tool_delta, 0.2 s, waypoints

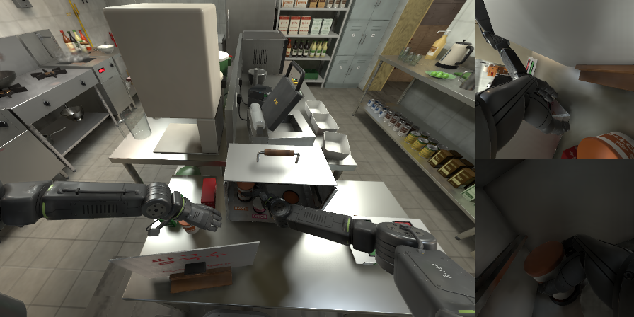R 37 597 436, -83 42 36, 40 0 92, 61, tips 12 4 105, 17 78 106, 3 77 105, -11 75 102, -23 76 91. L -102 548 256, 9 93 37, -94 -5 34, 50, tips 12 -8 105, 18 -70 106, 3 -70 106, -11 -70 102, -23 -72 92. Base. Camera 672, 0 70 72, 100 0 0

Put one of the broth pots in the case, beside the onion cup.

R494500503500499500485t501522498i500491501m501491499r501496500l500500500 L500500500500500500501t500500500i500500500m500500500r500499500l500500500 B500500500
